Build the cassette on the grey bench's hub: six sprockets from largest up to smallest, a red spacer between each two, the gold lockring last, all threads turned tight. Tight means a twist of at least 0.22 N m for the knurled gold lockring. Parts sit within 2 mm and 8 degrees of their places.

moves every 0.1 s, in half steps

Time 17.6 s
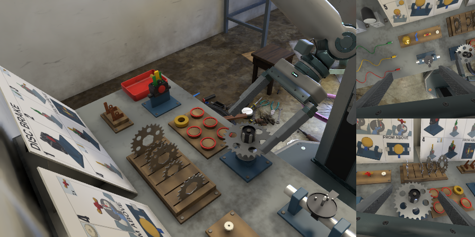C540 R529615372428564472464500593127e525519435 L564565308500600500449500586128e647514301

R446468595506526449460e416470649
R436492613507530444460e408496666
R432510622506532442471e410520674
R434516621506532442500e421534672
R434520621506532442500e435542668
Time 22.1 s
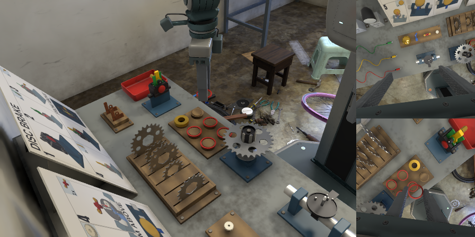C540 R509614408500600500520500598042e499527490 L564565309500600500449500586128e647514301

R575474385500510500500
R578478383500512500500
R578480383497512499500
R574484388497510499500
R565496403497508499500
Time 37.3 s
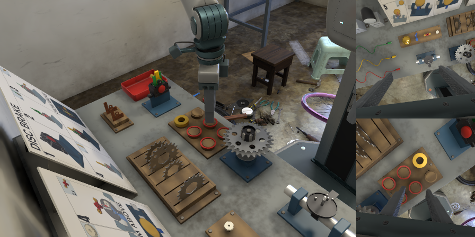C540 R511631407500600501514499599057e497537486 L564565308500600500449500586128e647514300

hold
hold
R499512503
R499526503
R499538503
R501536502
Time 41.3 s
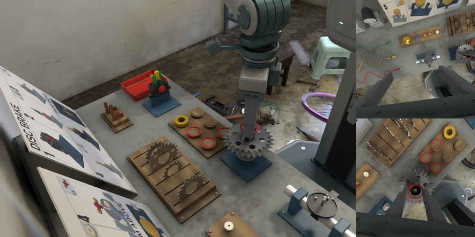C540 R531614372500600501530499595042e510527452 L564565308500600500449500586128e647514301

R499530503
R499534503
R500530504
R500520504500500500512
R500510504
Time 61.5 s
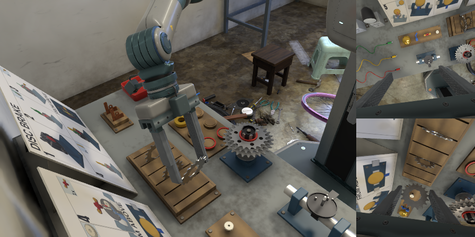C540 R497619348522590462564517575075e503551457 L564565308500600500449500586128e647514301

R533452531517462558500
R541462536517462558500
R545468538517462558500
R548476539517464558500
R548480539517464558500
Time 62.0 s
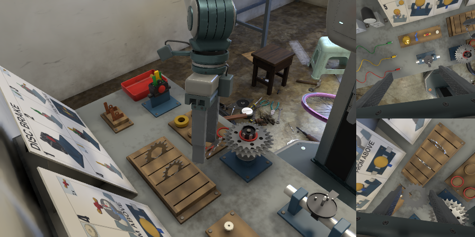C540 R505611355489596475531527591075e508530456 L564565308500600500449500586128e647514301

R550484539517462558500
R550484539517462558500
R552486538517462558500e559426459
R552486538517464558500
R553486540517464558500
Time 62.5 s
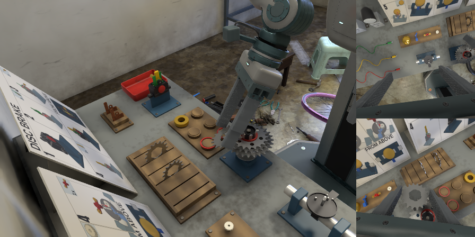C540 R516608362455586478492521598075e519513449 L564565308500600500449500586128e647514301

R555490539517464558500
R555496539516466556500
R552504538514468553500
R541514531511478536500
R529524524505488520500e518524461
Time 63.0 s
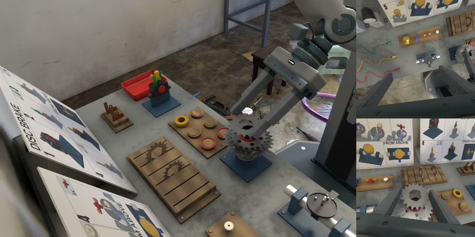C540 R527608370430566472464501593075e533506436 L564565308500600500449500586128e647514301

R516522514e490536480
R505518508e479538492
Re483526499
hold
hold
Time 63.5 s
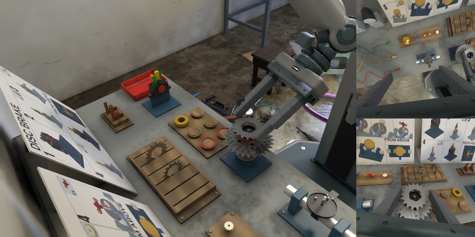C540 R529611371429564471462499593075e531511434 L563565308500600500449500586128e647514301

hold
hold
hold
R501502502
R502506503
R502508503
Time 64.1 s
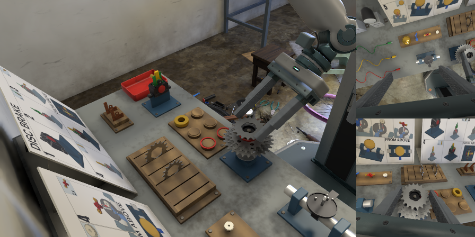C540 R529612371429564471462499593075e531512433 L564565308500600500449500586128e647514301

R502508503
R501508502
R501508502
hold
hold
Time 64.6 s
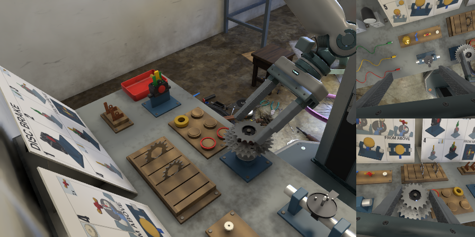C540 R529614371429564471462499593075e531513433 L564565308500600500449500586128e647514301

hold
R500504504e493514500
R500510504e486526500
R499512503e479532501
R501510502500500500512e479532501
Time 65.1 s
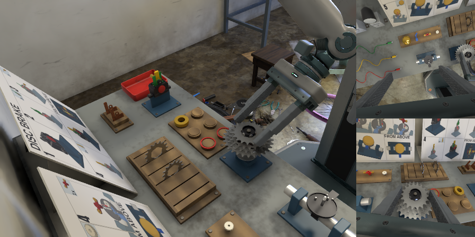C540 R529616371429564471462499593076e529516433 L564565308500600500449500586128e647514301

Re484524501
hold
hold
hold
hold
R494476509501504494500
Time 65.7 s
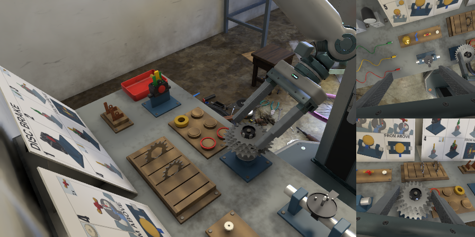C540 R529616371429564471462499593087e527519433 L564565308500600500449500586128e647514301

R483456515503508486470
R463454528504518469500
R448470542506526454500
R433486551505532443500e420504621
R430500553506534437500
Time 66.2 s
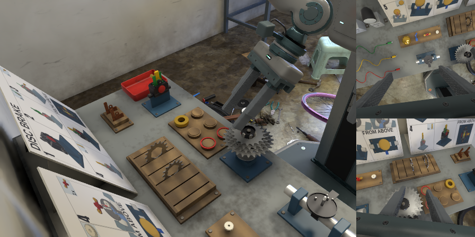C540 R519610378446583485479504598057e517515449 L564565309500600500449500586128e647514301

R430516551506534437500
R439534545506534437500
R456556535507534439500
R473572524508534441500
R487580513506528449500
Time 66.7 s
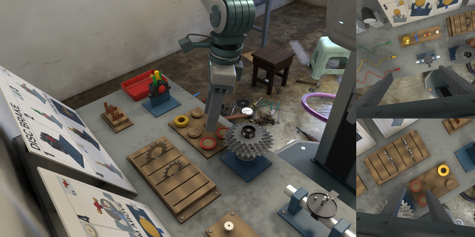C540 R509620385487599499506502600057e504528467 L564565308500600500449500586128e647514301

R494578506503522463500
R500562504501512478500
R502540503
R502518503
hold
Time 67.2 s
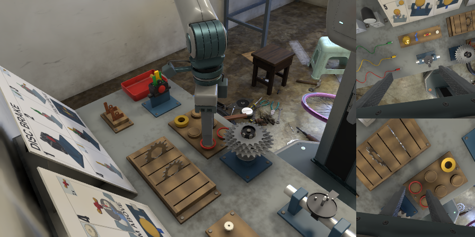C540 R508631386500600501513499599057e500540467 L564565308500600500449500586128e647514300

hold
hold
R499514503
R499528503
R499536503
R499534503
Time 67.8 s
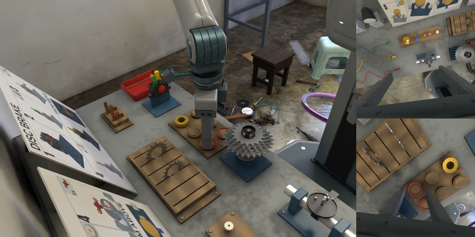C540 R508635386500600501513499599057e500543467 L564565308500600500449500586128e647514301

R501526502
R501518502
R501508502
hold
hold
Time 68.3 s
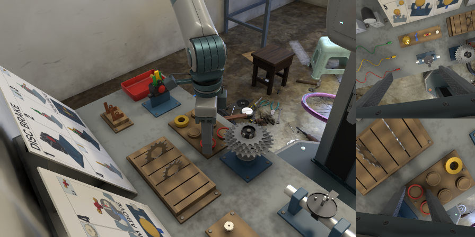C540 R508639386500600501513499599057e500545466 L564565308500600500449500586128e647514301

R501498502500502500476
hold
hold
hold
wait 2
R501470502
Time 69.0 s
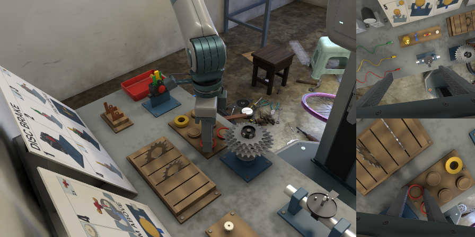C540 R508639386500600501514499599042e500545466 L564565308500600500449500586128e647514301

R501440502e506464501
R501400502500506500500
R506378501500512500500
R522370491500516500500
R549382477500516500500
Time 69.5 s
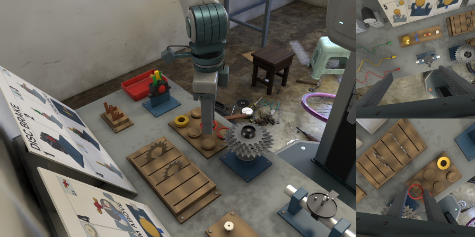C540 R509620385500600500520500598042e502533468 L564565308500600500449500586128e647514301

R580416455500516500500
R603454443502514499500
R602490441500512500500
R587510450500510500500
R556520470
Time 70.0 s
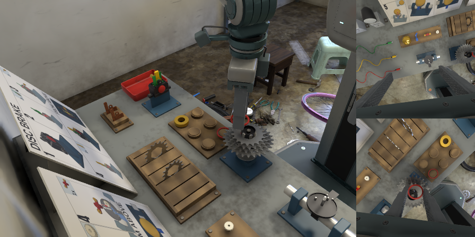C540 R528610374499600501529499596042e509526455 L564565308500600500449500586128e647514301

R529522486
R509514499
hold
hold
hold
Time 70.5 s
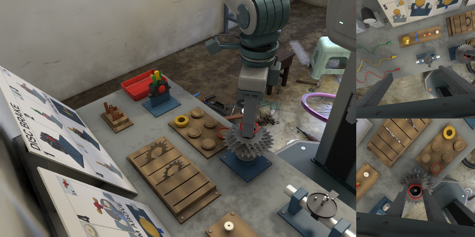C540 R531613372500600501531499595042e510527452 L563565309500600500449500586128e647514301

R501512502
R499522503
R499528503
R499522503500500500512
R502512503
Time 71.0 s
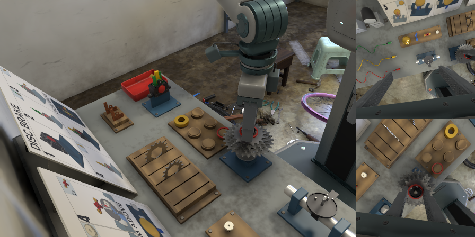C540 R531617372500600501530499595042e510530452 L564565308500600500449500586128e647514301

R502504503
hold
hold
hold
R495476503499502498531
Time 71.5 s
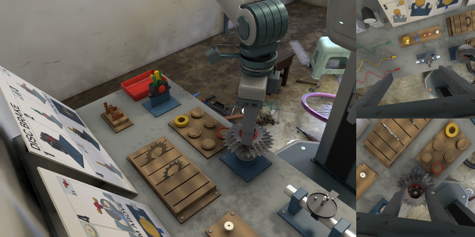C540 R531618372500600501530499595054e510530451 L564565308500600500449500586128e647514301

R483454503495506496500
R451448505489514486500
R419462510482524476500
R391484511478532469500
R378498512474536466500
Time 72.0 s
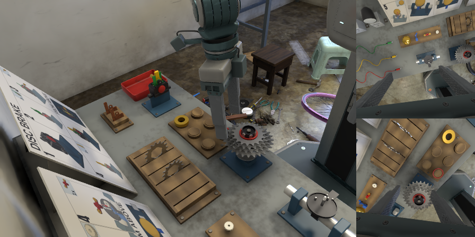C540 R517610373513599490545503589085e504532463 L564565309500600500449500586128e647514301

R377506511473536465500
R374508510473536465500
R376508509473536465500
R374512510473538465500
R377520511473538465500
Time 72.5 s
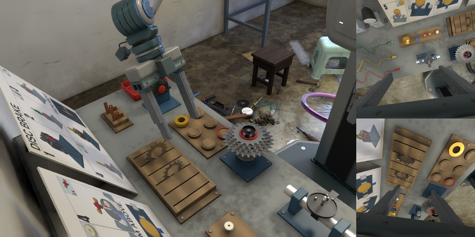C540 R490613374533588465568504573085e496548478 L564565308500600500449500586128e647514301

R383532509474536466500
R410546507480528475500
R439554505485520483500
R471546502
R489530502
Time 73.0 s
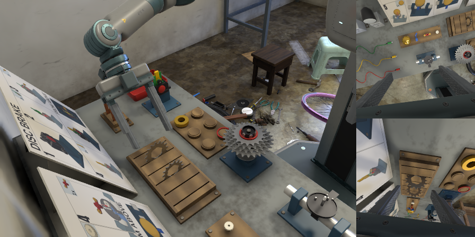C540 R474622375539577449579500561085e495563481 L563565309500600500449500586128e647514301

R498514501
hold
hold
hold
R502518503
R500536504
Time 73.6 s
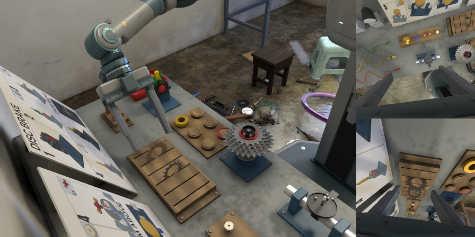C540 R474624375538577449580500561085e495565480 L564565308500600500449500586128e647514301

R500552504
R500552504
R502540503
R502526503
R502512503
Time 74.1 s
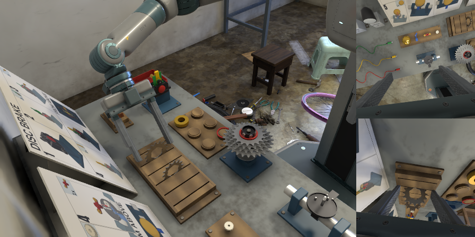C540 R474634375539577449580500561085e496570480 L564565308500600500449500586128e647514301

R501504502
R501500502
R501498502500500500474
hold
hold
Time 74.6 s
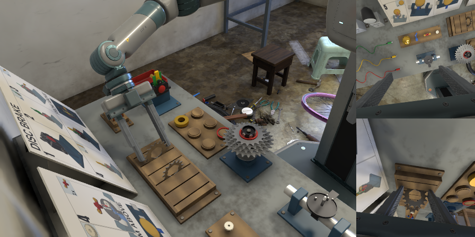C540 R473635375538577449580500561068e496571479 L564565308500600500449500586128e647514301

hold
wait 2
R504470502499498503500
R504442502501494509500
R510420501506484525500
R518418503511474540500e499408491
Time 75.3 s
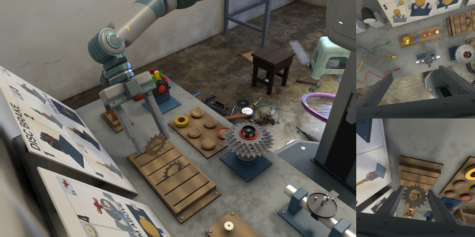C540 R474626375534581453576506565067e495565480 L563565309500600500449500586128e647514301

R533424500516466552500
R545434500517464558500
R558448499518464559500
R564460498518462559500
R572470498517462558500
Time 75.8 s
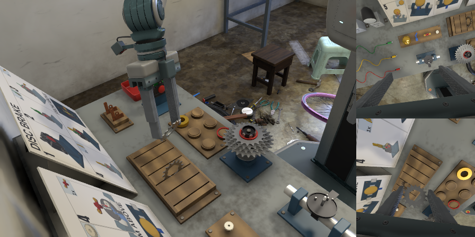C540 R485614375506595470549524584067e497542479 L564565308500600500449500586128e647514300

R576476497517462558500
R578480496515462559500
R578480496515462559500
R578482496517462558500
R578482496517464558500
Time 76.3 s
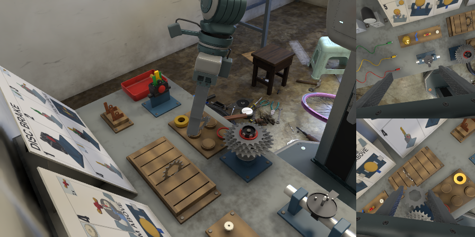C540 R501610373471593478511526596067e503525470 L564565308500600500449500586128e647514300

R580482495517464558500
R581482497517464558500
R581482497517464558500e576444403
R581484497517462558500
R581490497516464556500
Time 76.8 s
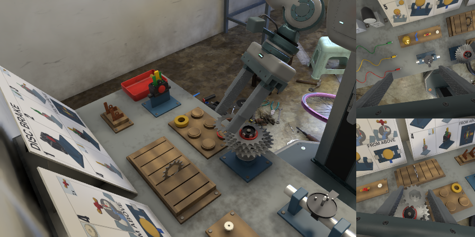C540 R518607372440576476476511596067e518511451 L564565308500600500449500586128e647514301

R581500497514468553500
R564514498511478536500
R542524500505488520500
R521524503
R508516505
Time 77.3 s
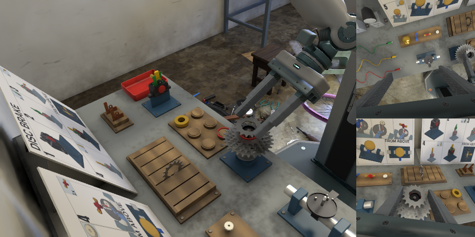C540 R529610371429564472462499593067e530511435 L564565308500600500449500586128e646514301

hold
R502502503
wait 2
R501498502
hold
R501500502e507498496
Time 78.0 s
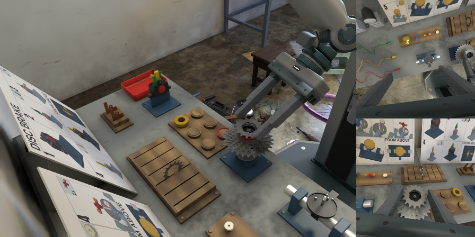C540 R529611371429564472462499593067e530512434 L564565308500600500449500586128e647514301

R501502502499500503500e506502491
R502504503498500504500e505506490
R500506504e500510493
R500508504
R499508503
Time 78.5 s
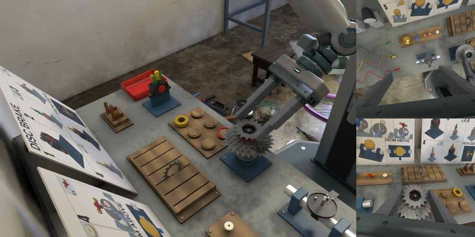C540 R529613371428563471462499593067e531513432 L564565308500600500449500586128e647514301

R501506502
hold
hold
hold
R502504503e490516499
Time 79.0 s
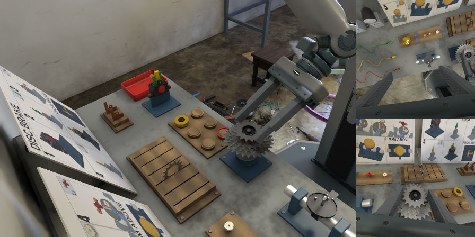C540 R529614371428563471462499593067e531514432 L564565308500600500449500586128e647514301

R502508503500500500512e484524501
R501508502
R499504503
hold
hold
hold
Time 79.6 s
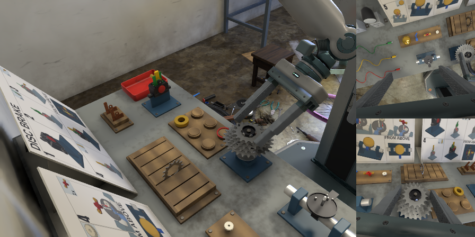C540 R529615371428563471462499593079e530517432 L564565308500600500449500586128e647514301

R497478511499504494500
R493462523499510487475
R486460542499522472500
R482476558499532461500
R476490567501538452500e433498593
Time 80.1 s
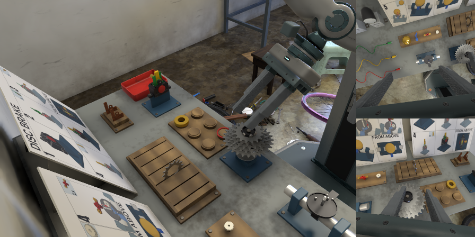C540 R527610378436574480476505597054e524513442 L564565308500600500449500586128e647514301

R475500570500542448500e432508599
R475506570499542446500e433520601
R479514568499544446500e434536598
R479530560499544446500e437550589
R484544550499544446500
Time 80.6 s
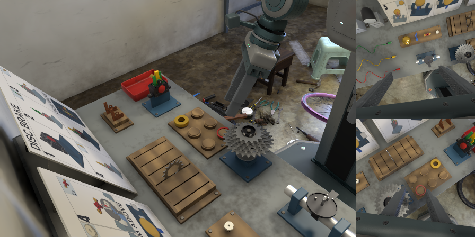C540 R521613392466594496511508599054e509517463 L564565308500600500449500586128e647514301

R489560535499542446500
R494566520499540449500
R496570509500534458500
R500566504500526469500
R502554503500516481500
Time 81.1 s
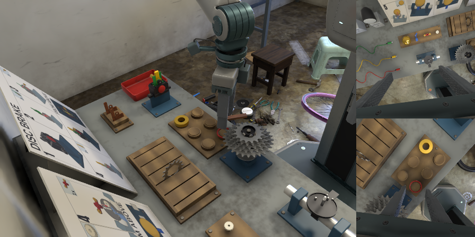C540 R520628395498600501537500593054e500533472 L563565308500600500449500586128e647514301

R502536503
R501518502499502498500
hold
hold
hold
R499512503
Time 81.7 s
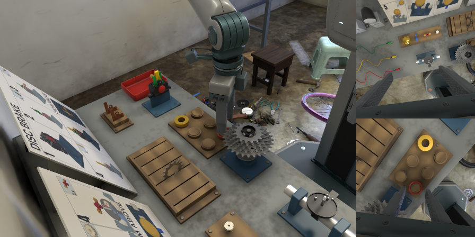C540 R520631395500600501539499592054e499537473 L564565308500600500449500586128e647514301

R499526503
R499536503
R501534502498498501500
R501526502
R501518502
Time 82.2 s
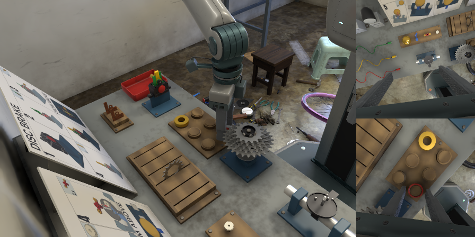C540 R520638395500600500538500592054e499541472 L564565308500600500449500586128e647514301

hold
hold
hold
R502498503500500500479
hold
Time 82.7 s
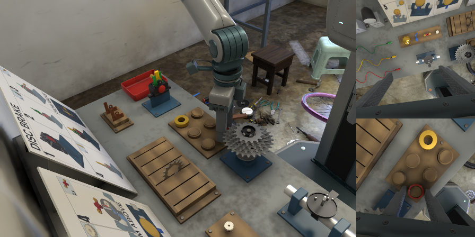C540 R520639395500600500538500592042e499542472 L564565308500600500449500586128e647514301

hold
hold
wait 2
R499472503
R499442503e506462506
R501402502500498500500
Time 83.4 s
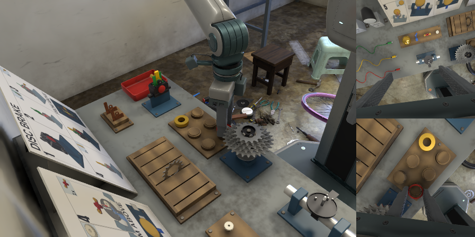C540 R520633395499600500538500592042e499540472 L564565308500600500449500586128e647514301

R504380500500494500500
R514372482500492500500
R524382459502492499500
R540414424502492499500
R551452400502494499500
